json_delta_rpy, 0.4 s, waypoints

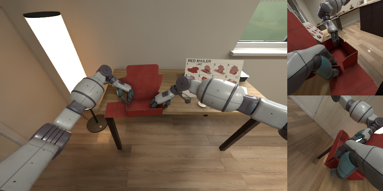R 726 -118 816, 18 0 -98, -5 100 -1, 46, tips 22 32 153, 30 99 155, 6 98 154. L 778 121 829, -19 -9 -98, -3 100 -9, 0, tips 22 -48 152, 31 -65 154, 5 -66 154. Base. Head 0 43. Camera 212 0 1411, 73 0 -68, 0 -100 0

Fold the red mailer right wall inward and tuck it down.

{"right": {"position": {"x": 0.9, "y": -3.0, "z": -2.4}, "rotation": {"roll": 5.4, "pitch": 0.4, "yaw": 0.9}, "grip": 0.36, "thumb": {"thumb_x": 0.1, "thumb_y": 3.2, "thumb_z": 0.0}, "index": {"index_x": 0.0, "index_y": -1.3, "index_z": -0.1}, "middle": {"middle_x": 0.0, "middle_y": -0.2, "middle_z": -0.1}}, "left": {"position": {"x": -1.6, "y": -0.3, "z": -10.6}, "rotation": {"roll": 0.9, "pitch": 1.2, "yaw": -0.4}, "thumb": {"thumb_x": 3.0, "thumb_y": -22.8, "thumb_z": -9.0}, "index": {"index_x": -1.7, "index_y": 14.6, "index_z": -6.5}, "middle": {"middle_x": 1.7, "middle_y": 9.9, "middle_z": -4.2}}, "head": {"pan": 0.0, "tilt": 0.1}}
